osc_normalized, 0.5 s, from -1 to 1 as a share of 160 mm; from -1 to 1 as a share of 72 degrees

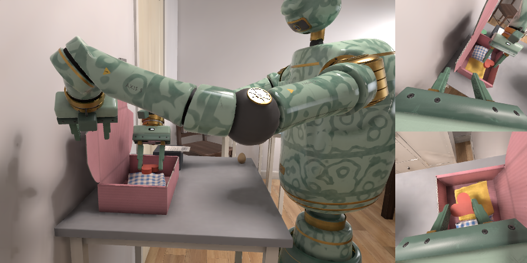R 566 91 105, -4 50 -86, 100 9 0, 49. L 660 267 236, 24 -67 -70, -94 -34 1, 50. Base. Camera 397 860 369, 4 -98 -20, -100 -5 2

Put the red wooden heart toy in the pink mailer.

[0.009, 0.032, -0.453, -0.005, 0.004, -0.006, -0.17, 0.000, 0.000, 0.000, 0.000, 0.000, 0.000, 0.08, 0.000, 0.000, 0.000]
